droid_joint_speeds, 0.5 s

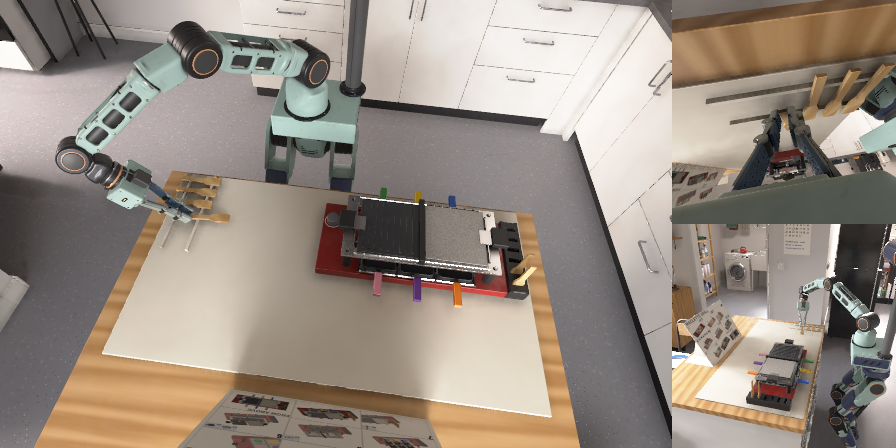R joints 37 57 -10 63 30 95 29, 473 -260 39, -11 62 -78, -99 -16 0, 14. Torso joints 353. Base. Camera 1040 194 892, -57 -4 -82, -13 99 4

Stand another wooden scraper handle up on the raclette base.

[-0.01, -0.03, 0.00, 0.02, 0.00, 0.01, 0.01, 0.95, 0.000, 0.000, 0.000, 0.000]
